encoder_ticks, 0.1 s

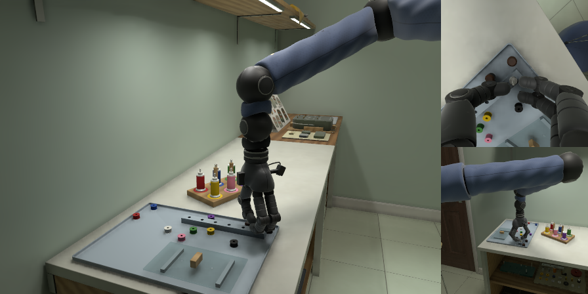R joints 105 64 -126 117 -68 -3 6, 607 -440 34, -2 2 -100, -70 72 2, 13, tips 0 -19 159, 15 16 160, -15 17 160. Torso joints 704. Base. Camera 408 299 450, 36 -90 -26, -93 -37 -1
3246,2776,619,3377,1279,2018,2114,13,0,-19,159,15,16,160,-15,17,160,704,0,0,2048

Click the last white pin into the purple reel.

3246,2776,619,3377,1279,2018,2114,3,0,-13,158,15,12,160,-15,13,160,704,0,0,2048
